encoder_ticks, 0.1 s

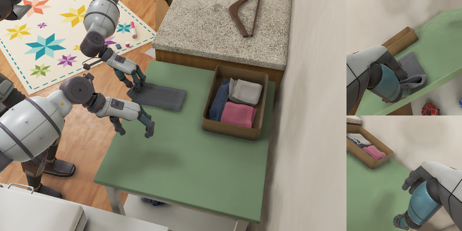R joints 99 61 -71 126 43 -70 60, 707 -197 177, 17 3 -98, 98 13 17, 70, tips 21 13 153, 30 103 155, 5 103 155. L joints 92 57 -92 139 5 -80 89, 590 135 38, 30 -1 -95, -95 4 -31, 1, tips 22 -47 152, 30 -69 155, 6 -68 153. Torso joints 408. Camera 1004 -855 1079, -16 63 -76, 97 23 -1
3174,2744,1245,3481,2543,1252,2728,70,21,13,153,30,103,155,5,103,155,3091,2701,997,3630,2110,1143,3063,1,22,-47,152,30,-69,155,6,-68,153,408

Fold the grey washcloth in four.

3173,2744,1244,3480,2542,1254,2728,70,21,13,153,30,103,155,5,103,155,3131,2700,1010,3625,2199,1147,3044,0,24,-66,145,29,-55,149,7,-64,151,409
